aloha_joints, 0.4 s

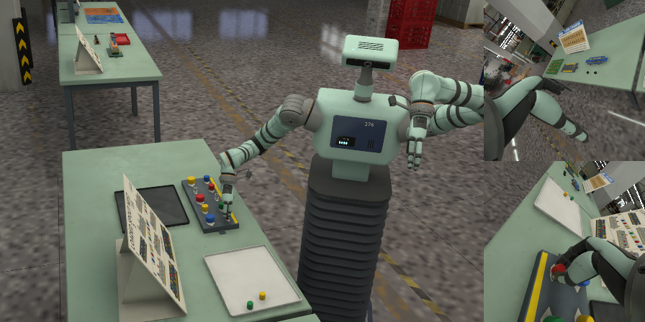R joints -29 30 28 128 75 -80 7, 259 -433 47, 0 -1 -100, 99 11 0, 13, tips 12 23 105, 18 49 106, 4 48 106. L joints 119 58 -77 91 121 -103 91, 523 121 484, 0 0 -100, -100 0 0, 81, tips 13 10 103, 18 -89 104, 3 -90 105. Torso joints 298. Base. Camera 1806 -103 1056, -88 -16 -44, -20 98 4
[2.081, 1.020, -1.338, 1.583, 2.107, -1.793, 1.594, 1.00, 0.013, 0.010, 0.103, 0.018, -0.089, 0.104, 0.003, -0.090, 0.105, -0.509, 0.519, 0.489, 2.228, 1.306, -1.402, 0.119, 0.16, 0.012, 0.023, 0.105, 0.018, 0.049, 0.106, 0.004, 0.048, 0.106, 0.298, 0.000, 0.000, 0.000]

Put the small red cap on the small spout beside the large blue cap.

[2.081, 1.020, -1.338, 1.583, 2.107, -1.793, 1.594, 1.00, 0.013, 0.010, 0.103, 0.018, -0.089, 0.104, 0.003, -0.090, 0.105, -0.510, 0.527, 0.491, 2.225, 1.317, -1.401, 0.112, 0.21, 0.012, 0.020, 0.105, 0.018, 0.051, 0.106, 0.004, 0.050, 0.106, 0.298, 0.000, 0.000, 0.000]
